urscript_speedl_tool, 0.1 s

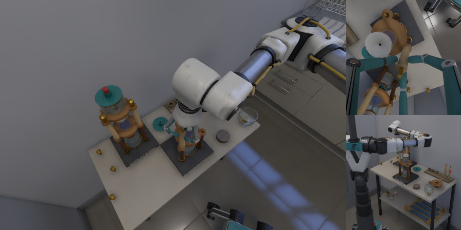R 13 537 276, -8 99 10, -41 6 -91, 23, tips 0 -20 199, 15 8 198, -15 9 198. Base. Camera 835, -3 83 56, 100 4 0

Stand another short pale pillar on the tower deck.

speedl(in_tool([-0.015, -0.004, -0.104, 0.00, 0.00, 0.00]), a=5)
rq_move(205)
set_thumb([0.000, 0.000, 0.000])
set_index([0.005, 0.010, 0.005])
set_middle([0.000, 0.000, 0.000])
set_base([0.000, 0.000, 0.00])
